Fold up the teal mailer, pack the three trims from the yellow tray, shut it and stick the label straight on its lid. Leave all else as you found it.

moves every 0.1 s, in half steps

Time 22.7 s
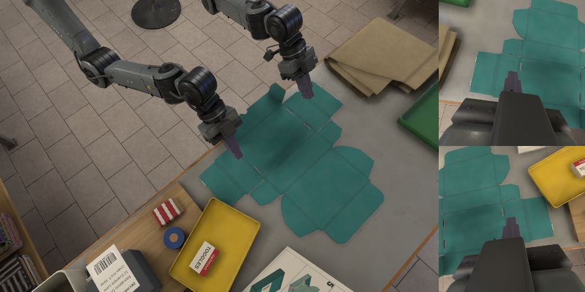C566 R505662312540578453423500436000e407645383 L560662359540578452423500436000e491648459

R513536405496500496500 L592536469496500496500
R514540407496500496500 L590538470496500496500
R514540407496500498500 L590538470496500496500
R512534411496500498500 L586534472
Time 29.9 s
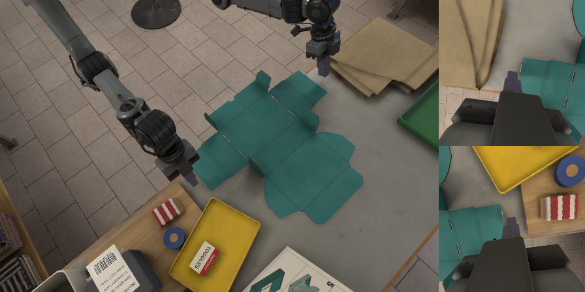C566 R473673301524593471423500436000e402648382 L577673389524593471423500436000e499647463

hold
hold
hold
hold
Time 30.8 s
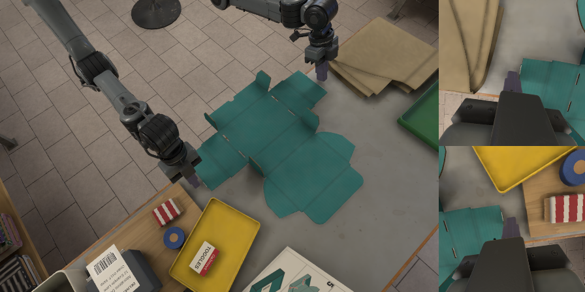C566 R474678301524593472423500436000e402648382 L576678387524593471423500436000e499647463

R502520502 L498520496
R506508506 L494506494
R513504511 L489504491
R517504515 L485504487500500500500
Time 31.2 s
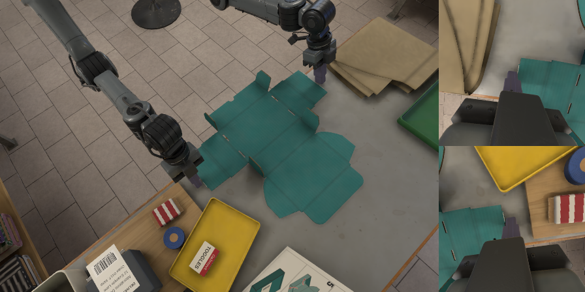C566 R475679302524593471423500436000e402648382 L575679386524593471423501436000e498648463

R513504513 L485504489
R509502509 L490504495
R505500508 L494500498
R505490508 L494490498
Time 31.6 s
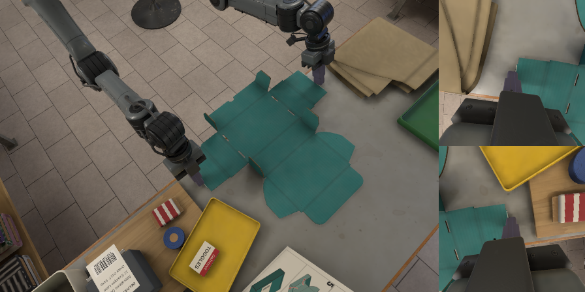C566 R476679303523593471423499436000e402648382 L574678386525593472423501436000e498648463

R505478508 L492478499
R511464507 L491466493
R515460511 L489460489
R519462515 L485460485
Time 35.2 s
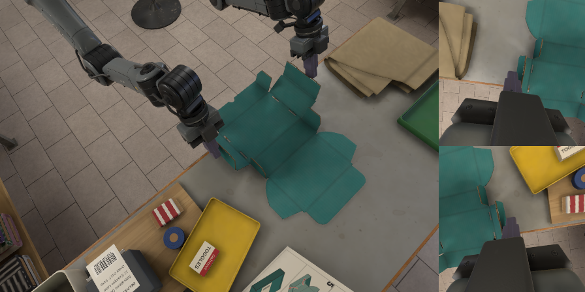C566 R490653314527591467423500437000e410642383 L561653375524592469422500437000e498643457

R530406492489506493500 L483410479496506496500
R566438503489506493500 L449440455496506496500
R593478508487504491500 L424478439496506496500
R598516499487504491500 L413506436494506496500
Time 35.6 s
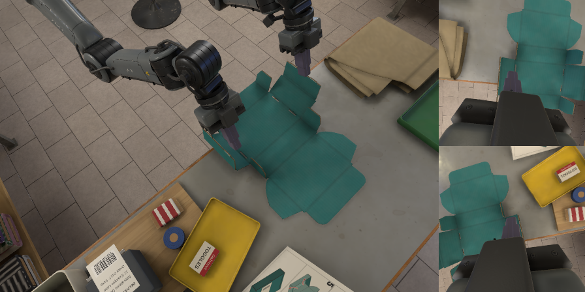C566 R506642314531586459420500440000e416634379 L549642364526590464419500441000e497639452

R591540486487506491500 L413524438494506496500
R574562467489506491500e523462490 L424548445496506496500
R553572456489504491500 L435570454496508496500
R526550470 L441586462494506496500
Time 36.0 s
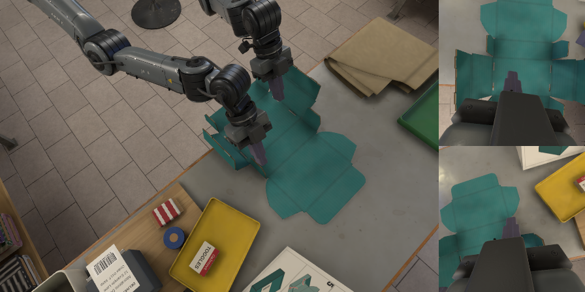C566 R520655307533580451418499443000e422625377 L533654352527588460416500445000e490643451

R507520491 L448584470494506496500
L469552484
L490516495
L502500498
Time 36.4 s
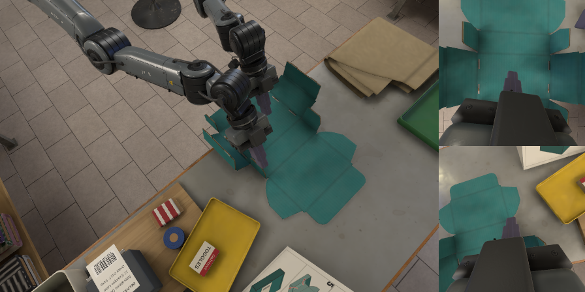C566 R520656307534580451418500443000e423624377 L527663349527586458415500447000e485647453

hold
hold
hold
hold
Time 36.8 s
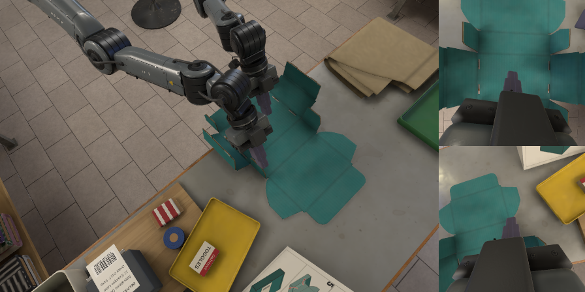C566 R520656307534580451418500443000e423624377 L527663349527586458415500447000e485647453

R500500500
hold
R498502500
hold
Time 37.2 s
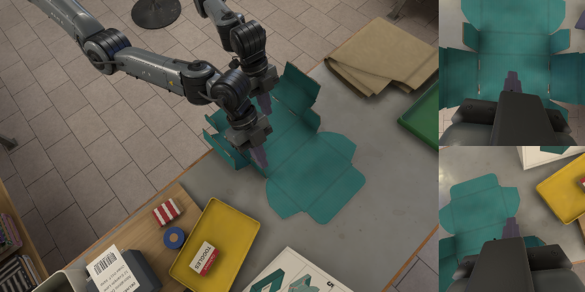C566 R520657307534580451418500443000e423624377 L527663349527586458415500447000e485647453

hold
R506510494498498498500 L502524498
R513522487496498496500 L504548496500498500500
R513526485496498496500 L502558496
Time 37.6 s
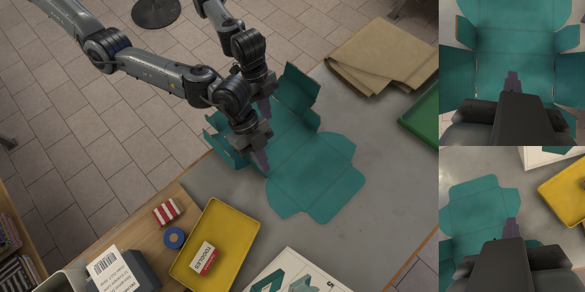C566 R522660305536579450418500442000e423624377 L527670349527587458416500446000e484648454

R513524483496498496500 L502554494500498500500e499508508
R513524483 L502548496e501506508
R513522485498498498500 L502538500
R506514498 L500522500
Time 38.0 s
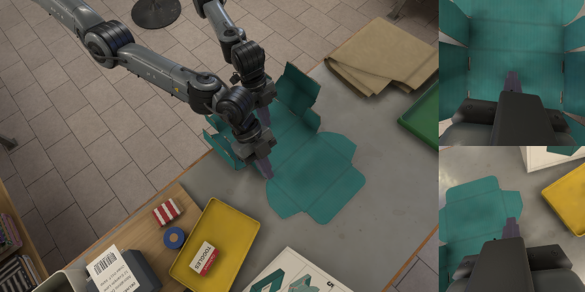C566 R524665302538577449419500441000e426618377 L528677348528586458416500446000e484649455

R491508509
R483498517504500504500
R480490523509498507500
R476488528513496509500
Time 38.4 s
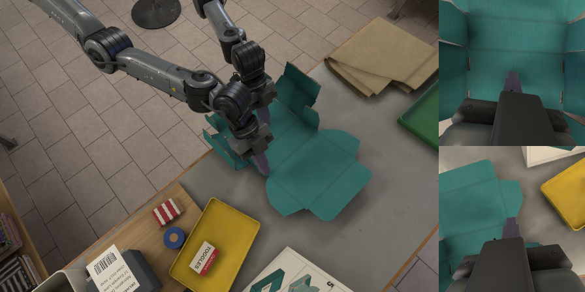C566 R521663305536580452420500440000e423623378 L528677348528586458416500446000e484649455

R472486530515496513500
R467494540519496517500
R461502549523496518500
R456514553525496520500
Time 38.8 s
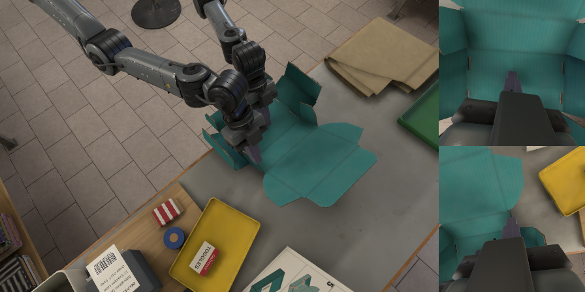C566 R515659312529589464422500438000e423626378 L528677348527586458416500446000e484649455

R456524553526496522500
R457534551526496522500
R461542547523496520500
R469542538521496517500
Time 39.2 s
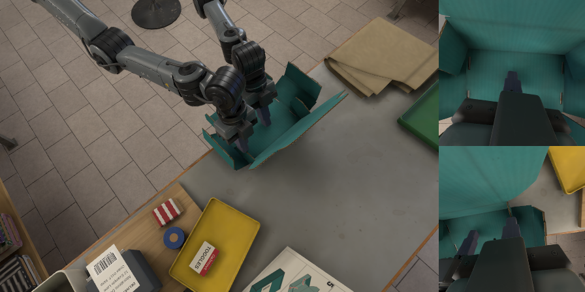C566 R507663322517597480424500435000e424627381 L528677348528586458416500446000e484649455

R478536528517496515500
R487528517511498509500
hold
R496520504
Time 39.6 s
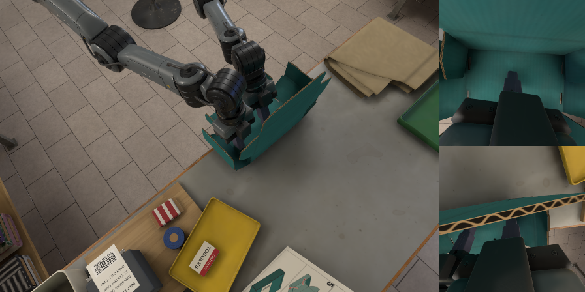C566 R506665325512598486424500434000e425627382 L528677348528586458416500446000e484649455

hold
hold
L487492517494496504534
L478468532487492509500
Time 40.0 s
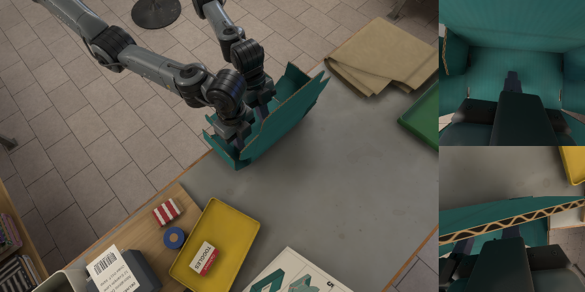C566 R506665324512598486425500434000e425627382 L526676350527585455417497444000e483651456

L476464536479486512500
L478480534473482512500
L478488532471480514500
L480490531471480514500
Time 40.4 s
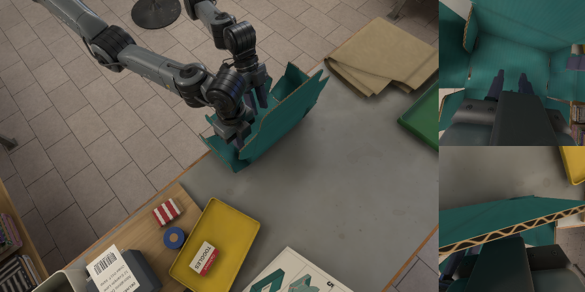C566 R506665325512598486425500434000e425627382 L522671357526578442427477436034e475659465

L480490529469478514500
L480490531471478514500e453528547
L482490533471480514500e466526553
L484490533471480512500e468524556
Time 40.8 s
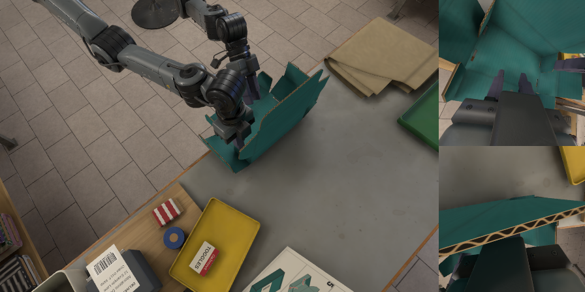C566 R506665325512598486425500434000e425627382 L518668364528566430441454433034e464665475

L482492533471478514500e464520555
L480492531471480514500e455516549
L482496531471480514500e462514555
L482498531471480514500e462510557
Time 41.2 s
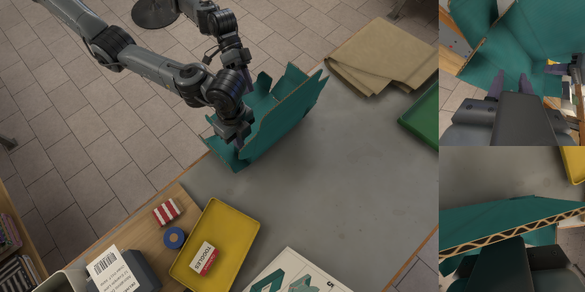C566 R506665325512598486425500434000e425627382 L514667371534552422458434438034e456669487

L482502533471480514500e449506552
L482506533469480514500e441502548
L484510533469478514500e462502555
L484508533471478512500e472500556
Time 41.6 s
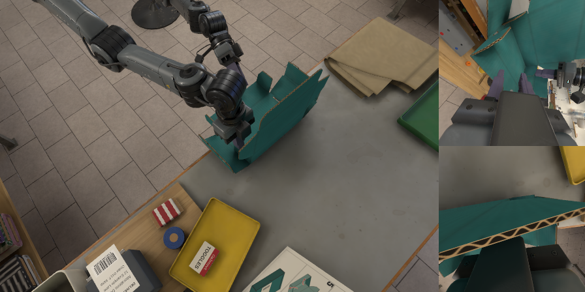C566 R506665325513598486425500434000e425627382 L510668378542538418475417449034e446670498

L484508535471480512500
L484510533471480514500
L486514527471480514500e473494538
L492518523471478514500e488496533
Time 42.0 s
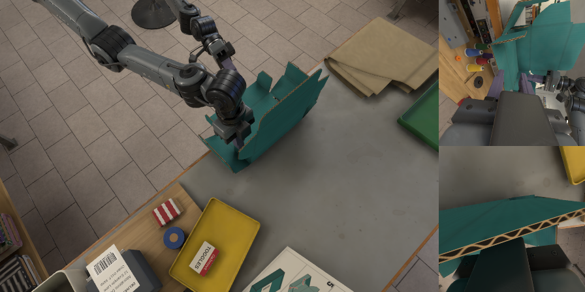C566 R506665325512598486425500434000e425627382 L507670384552524418491406467034e438668508

L499524516471478514500
L504528502471480514496e486496497
L517534483473480512500e508504477
L534532466475482512500e533510460
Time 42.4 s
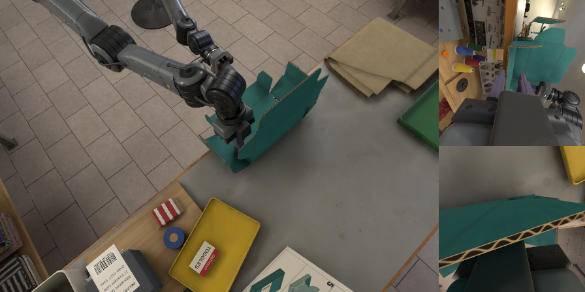C566 R506665325513598486425500434000e425627382 L510677383562513423504401487030e436668508

L552524442484490507500e550510436
L561514430
L541506453
L513504485
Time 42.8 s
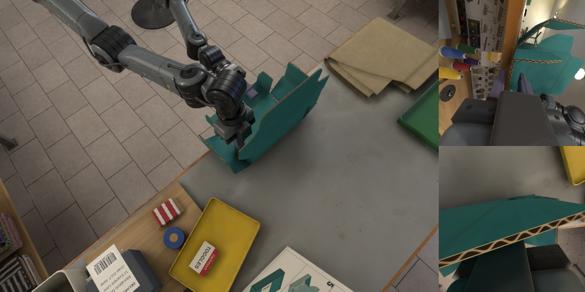C566 R506665324512598486425500434000e425627382 L520679371564510424506400492030e446669495

hold
L496502504500500500470
hold
hold
hold
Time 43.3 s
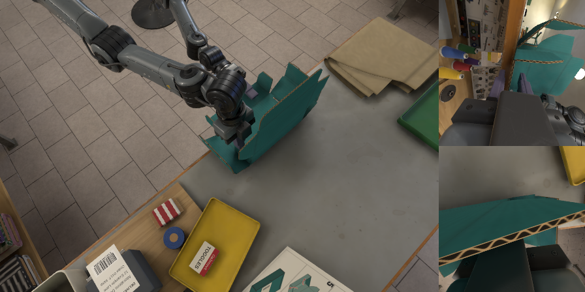C566 R506665324513598486425500434000e425627382 L520679371564510424506400492026e446669494

hold
hold
L498502502502500502500
L498500502513500511500e508502499
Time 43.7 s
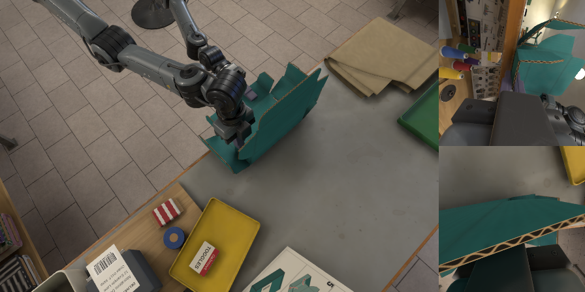C566 R506665325513598486425500434000e425627382 L520679371564510424507401492007e446669494

L498500502523500518500e518502495
L498500502528500522500
L500500502528500524500e516498475
L498500502528498524500e532500472
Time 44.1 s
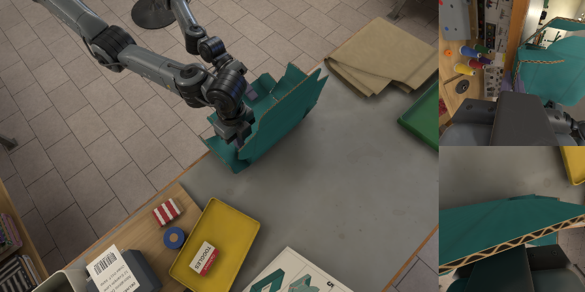C566 R506665325513598486425500434000e425627382 L520678371561534428522406474007e449669491

L500500502528498524500e542498465
L500502502530500524500e543494459
L502502502530498524500
L500502502530498524500e538482441
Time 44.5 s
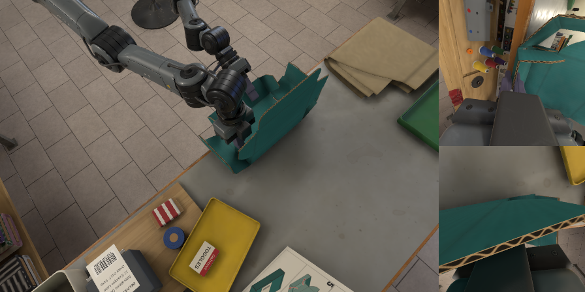C566 R506665325513598486425500434000e425627382 L520678371552557437537418456007e457668483

L500504502530498524500
L502504502530500524500
L500506502530500524500
L500506500530500524500
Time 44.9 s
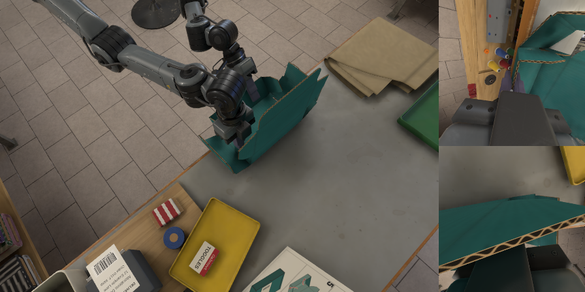C566 R506665325513598486425500434000e425627382 L520677371541577451550436441007e469663471

L500506500532500524500
L500508500532500524500
L500510502532500524500e570456465
L500510502532500524500
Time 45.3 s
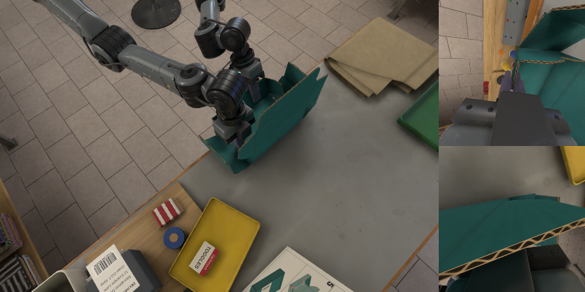C566 R506665325512598486425500434000e425627382 L521676370526591468559459431007e487653461

R496512502502500504500 L500512502532500524500
R492508505511502511500 L500512502532500524500
R491502509519502517500 L500514502532500524500
R485504513515502513500 L500514504532500524500
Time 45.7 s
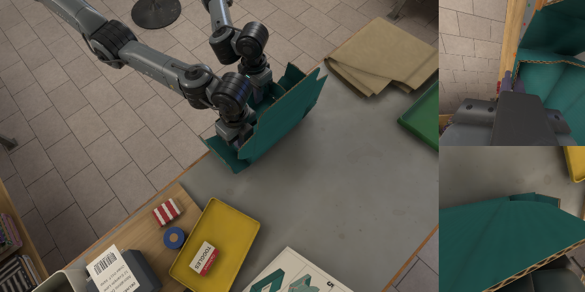C566 R505665325506600493424500435000e428620380 L522676369509599488564486425007e491643452

R483510517 L498514504530500522500
R479514521 L496516506519500513500
R480518523 L495516508
R487520515
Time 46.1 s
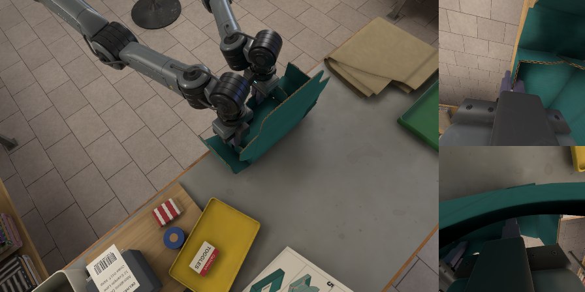C566 R503666328504600495424500435000e426625382 L522675369499600500565501424007e491636445

R496522504 L495516508504502500517
R496524502
hold
R496524502502500500500
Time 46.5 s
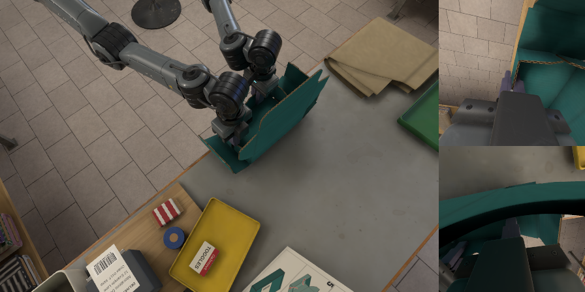C566 R502667329504600495424500435000e426625382 L522675369499600500565501424007e491636445

hold
L498502502502500500500
L502492500500500498536
L502456500487500489500
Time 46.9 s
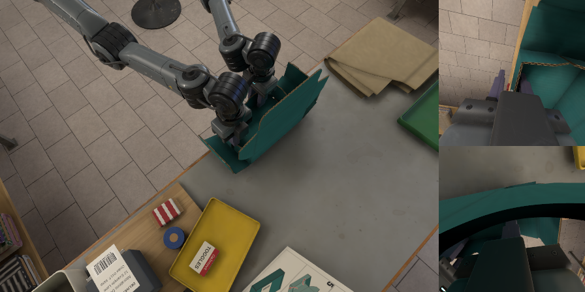C566 R502667329504600495424500435000e426625382 L521677370499600501565502424038e491636445

L502420504477500480534e531532548
L499414516472502476500e532542562
L494428530472504474500e535540568
L490458555474508474500e540544587
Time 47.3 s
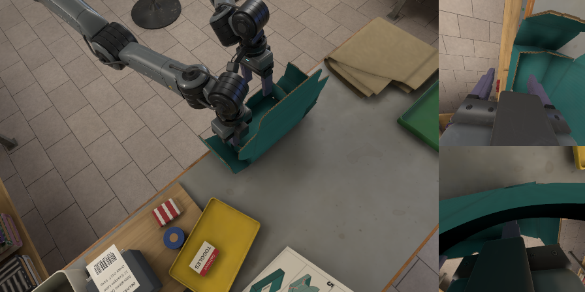C566 R502667329504600495424500435000e426625382 L521659372516597482561476425072e499644458

L491488577476512474500e540548607
L510508591480516475500e530546618
L534516592484516477500
L562518584489512481500
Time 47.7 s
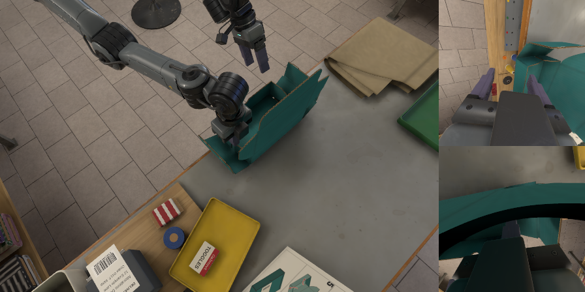C566 R502667329504600495424500435000e426625382 L524659390531588464546453425072e505654483

L579518573493512484500
L587516566495512486500
L588516558497510484500
L594514520495512482500
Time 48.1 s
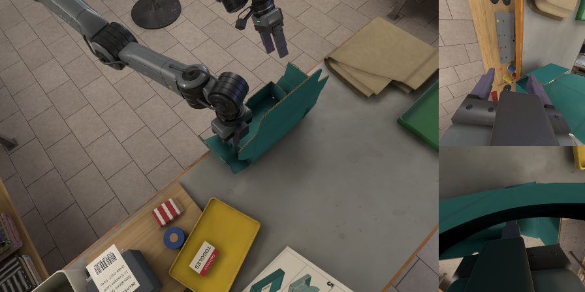C566 R502667329504600495424500435000e426625382 L542662405537582457534445424072e493663493

L593514475495512480500
R496522502 L580514436497510482500
L570508415497510482500
L566504405495512484500
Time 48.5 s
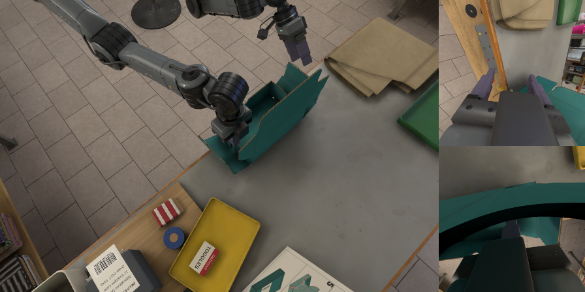C566 R502667329504600495424500435000e426625382 L561665394544575450519438424072e475661469

L556504410495512486500e488456419
L532502440495508490500e501474460
Le501492488
hold
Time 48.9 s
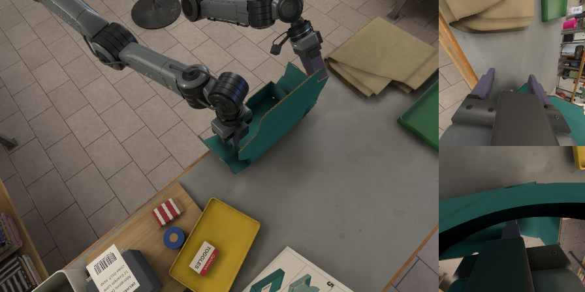C566 R502667329504600495424500435000e426625382 L569665382545571446511435424072e474655458

hold
hold
hold
L472500472e505504510
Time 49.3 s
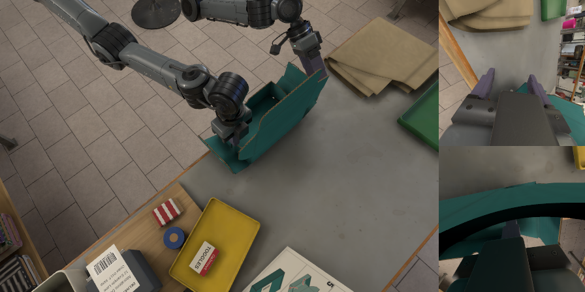C566 R502667329504600495424500435000e426625382 L569665381546571446511435425072e474655458

L446500444500498500500
L435502436
L438498440
L444492450e510496497
